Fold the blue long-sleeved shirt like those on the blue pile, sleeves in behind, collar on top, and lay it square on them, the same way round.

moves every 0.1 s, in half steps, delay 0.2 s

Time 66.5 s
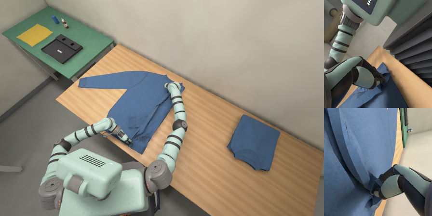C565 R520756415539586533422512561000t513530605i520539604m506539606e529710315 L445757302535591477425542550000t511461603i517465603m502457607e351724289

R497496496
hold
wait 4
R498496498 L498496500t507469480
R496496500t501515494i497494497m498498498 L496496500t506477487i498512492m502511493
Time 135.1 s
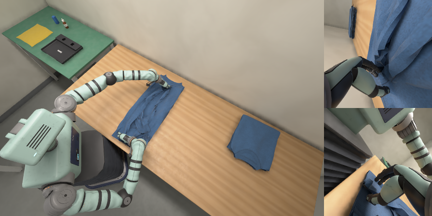C565 R432756310465591523425458551037t513515604i518564605m503564606e448735221 L509755422516586549414488549036t513486604i518437605m503436605e413699396

R507488493 L505488491
R509484491 L507486489
R509478489 L509480489
R509470489 L507474491
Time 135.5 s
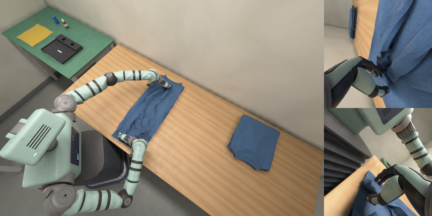C565 R434754309465591523425458551037t513515604i518564605m503564606e449734221 L511753421516586549414488549036t513485604i518437605m503436605e414698395

R507458491 L505466491
R505454495 L505462493
R502470496 L501472494
hold
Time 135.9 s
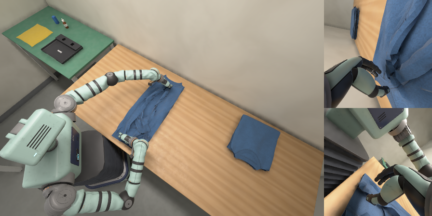C565 R436747308465591523425458551037t513515604i518564605m503564606e452730219 L513748419516586549414488550036t513485604i518437605m503436605e416696394

R498496498
hold
R500496498 L496494498
R504488497498504498500 L495486495496496502500
R509480493497510496500 L493478493494492501500
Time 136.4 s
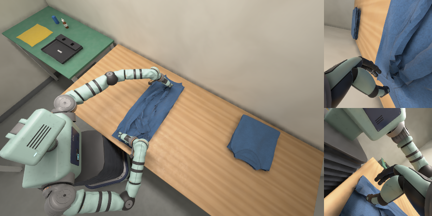C565 R437745307465591523425458551037t513515604i518564605m503564606e453729219 L513746419516586549414488549036t513485604i518437605m503436605e417695394

R515472490495516491500 L489466491490490501500
R522464489491522489500 L483458488486488500500
R526458487489526489500 L479454487484484502500
R528456487487526488500 L477452487484482502500e486470514
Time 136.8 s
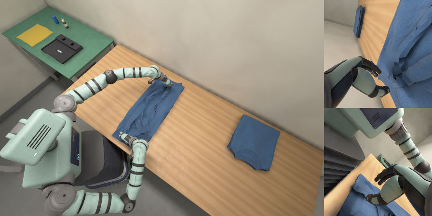C565 R440741306472593523428463559037t513515604i518564605m503564606e455726217 L512741418513589544411490545036t513485604i518437605m503436605e416693395

R530454488488528486500 L473450487482482502500
R532456488487528488500 L471452488482482502500
R532458488491530493500 L469454488484476500500
R530458488492532497500 L465456488488472499500
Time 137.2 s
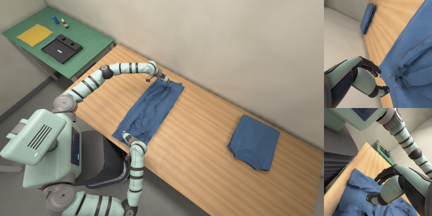C565 R447731304485597518440476576037t513515604i518564605m503564606e459716211 L507731415506594534406494533036t513485604i518437605m503436605e411686400

R530460488492532499500 L463456487490472497500
R532462488494532499500 L459458487490470497500
R531462490494532499500 L455462488490470497500
R529462489494532499500 L453460490488470497500
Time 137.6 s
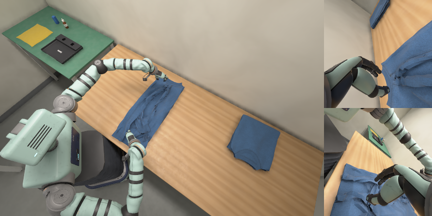C565 R455723301491599515459483590037t513515604i518564605m503564606e462707207 L499723413502596526401499513036t513485604i518437605m503436605e403680405

R529462489494534499500 L449460492488470497500
R531462490492534499500 L444462493490470499500
R532462488492532497500 L440462493490470499500
R531464490494532497500e502468498 L438462492488470497500
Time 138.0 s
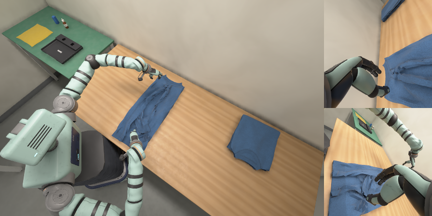C565 R462715299495599511484488598037t513515604i518564605m503564606e463698203 L489715411500598519401502490036t513485604i518437605m503436605e393673409

R529466489494534499500 L434464494488472499500
R529466489494534499500 L432466494490472499500
R531466490492532497500 L428466493490470499500
R531468492492532499500 L426468495488470499500
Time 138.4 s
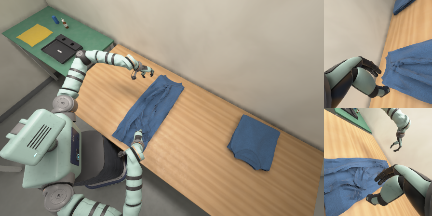C565 R470708297498600507509493599037t513515604i518564605m503564606e463689202 L475708409499599511405502468036t513485604i518437605m503436605e381668412

R527472491494530499500 L428470495490472499500
R523474493496526498500 L436474496492476499500
R519480494496520498500 L448480498492482499500
R515484496496514500500 L462486497494488499500
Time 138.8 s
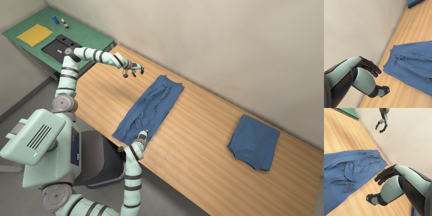C565 R476702296499600502532498595037t513515604i518564605m503564606e463680202 L459702408500600504415502448036t513485604i518437605m503436605e368663412

R507492495498508500500 L480490498498494502500
hold
R498498498
L498496498500500500500
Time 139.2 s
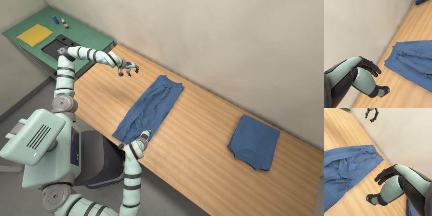C565 R479700295500600500540500591037t513515604i518564605m503564606e463676203 L453699408500600500419500441036t513485604i518437605m503436605e361661412

hold
hold
hold
R496498498
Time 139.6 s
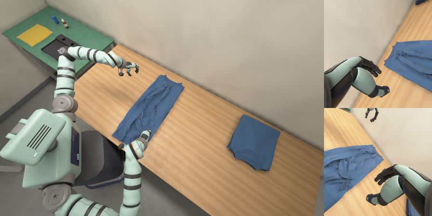C565 R479700295500600500540500592037t513515604i518564605m503564606e463676203 L453699408500600500419500441036t513485604i518437605m503436605e361661412

hold
L498498500
hold
L498496498
R500494496500502500500t500495500i500505500m500505500 L503494490t500506500i500494500m500494500
R505492493500508500500t500490500i500510500m500510500 L509492479500502500500t500510500i500490500m500490500
R511490489500514500500 L517488464500506500500
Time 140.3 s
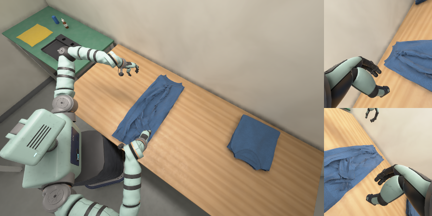C565 R479700295500600500540500592037t513515604i518564605m503564606e463676203 L453700408500600500419500441036t513485604i518437605m503436605e361661412

R518488486500518500500 L526486449500508500500
R522484485500524498500 L534484438500510500500
R526482483500526498500 L537482430500512500500e559498495
R526480483500528500500 L539480426500512498500e564492490
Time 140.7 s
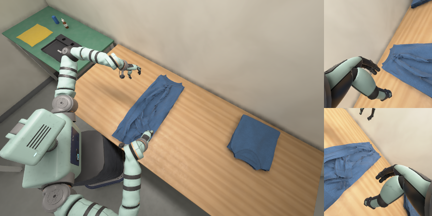C565 R482698293500600500549500587055t513506604i518573605m503573606e463674202 L457698401500600500417500444054t513494604i518427605m503427605e366662412

R526480481500528500500 L539480426500512498500
R526482481500528500500 L539480426500514500500
R526480483500530500500 L539480426500514500500
R526482483500530498500 L539480426500512500500
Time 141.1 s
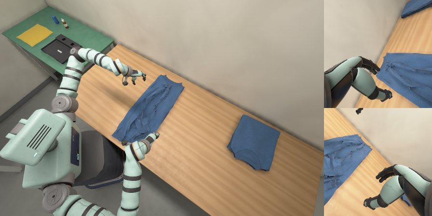C565 R488695290500600500566500575056t513505604i518573605m503574606e462670201 L466694386500600500412500452055t513495604i518427605m503426605e380661410

R526482483500528498500 L539482424500512500500
R526480483500528500500 L539482426498512498500
R526480483500528500500 L539480426498514498500
R526480483500528498500 L537480426500514498500
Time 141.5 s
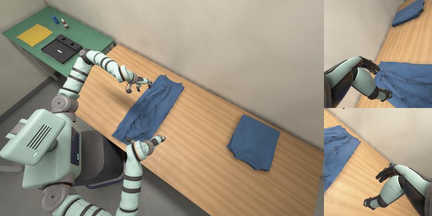C565 R494691287500600500581500559056t513505604i518574605m503574606e461665202 L475691370499600501408499461055t513495604i518427605m503426605e395659405

R526480483500528498500 L537480426500512498500
R524482485498528500500 L537482430500512500500
R522484487498526500500 L534484436500512500500
R518486488500520498500 L527486447500508498500
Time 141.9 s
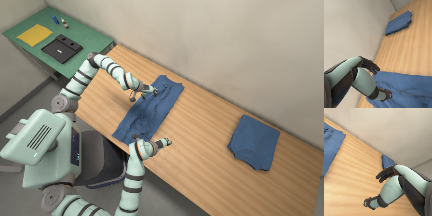C565 R500688283500600500591500542056t513505604i518574605m503574606e460661203 L483688356500600500405500469055t513495604i518427605m503426605e408658396

R513486492500514498500 L519488462500506498500
R507490493500510500500 L511492477498504498500
L503496490498502498500
hold
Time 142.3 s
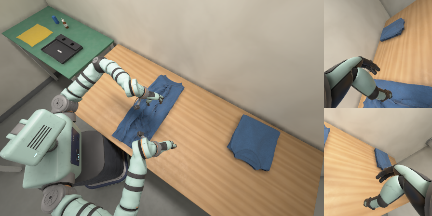C565 R505685281500600500597500525056t513505604i518574605m503574606e460658205 L491685343499600501403499476055t513495604i518427605m503426605e416656388

hold
L496496500
hold
hold
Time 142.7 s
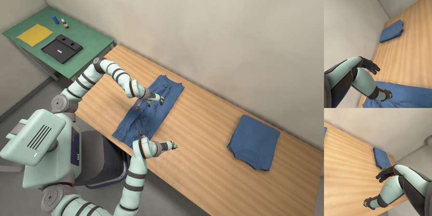C565 R506685280500600500597500522056t513505604i518574605m503574606e460658205 L492685341500600500403500477055t513495604i518427605m503426605e417657387

B501497506
B502492516
B504486528
B506481539
B507476549
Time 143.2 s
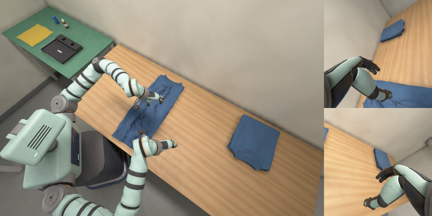C565 R506684283500600500597500525056t513505604i518574605m503574606e462658206 L491684343500600500403500475055t513495604i518427605m503426605e415657387

B508472557
B510469564
B511467571
B512465574
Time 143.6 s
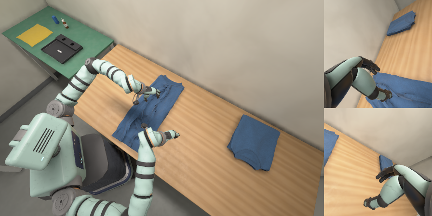C565 R510685295500600500592500538056t513505604i518574605m503574606e477658213 L486685352500600500408500461055t513495604i518427605m503426605e404657386

B512463576
B512463576
B512464574
B511466570
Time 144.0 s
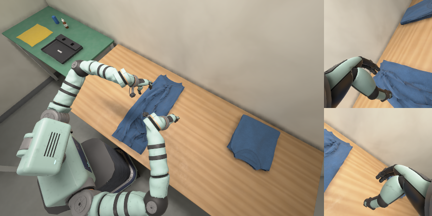C565 R511685313500600500583500556056t513505604i518574605m503574606e497658229 L477684364500600500417500444055t513495604i518427605m503426605e388657380

B510469565
B509472559
B508476550
B506481540
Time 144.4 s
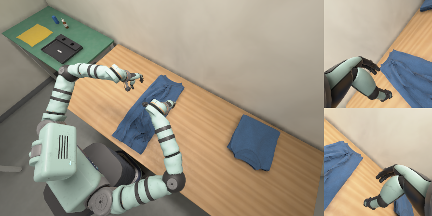C565 R509685334500600500567500574056t513505604i518574605m503574606e513658247 L462684376500600500433500426055t513495604i518427605m503426605e374657371

B504486529
B502491518
hold
hold
